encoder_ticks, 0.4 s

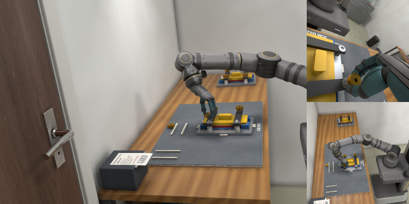R joints 34 74 89 56 -40 110 -102, 500 44 850, 0 0 -100, -69 72 0, 22, tips 13 22 104, 20 56 105, 6 57 105. Torso joints 389. Base. Camera 285 1287 1338, 30 -90 -31, -95 -27 -14
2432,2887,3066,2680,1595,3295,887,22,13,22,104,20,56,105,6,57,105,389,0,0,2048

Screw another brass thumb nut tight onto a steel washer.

2443,2896,3060,2701,1592,3278,885,7,14,37,100,19,48,103,6,50,102,389,0,0,2048
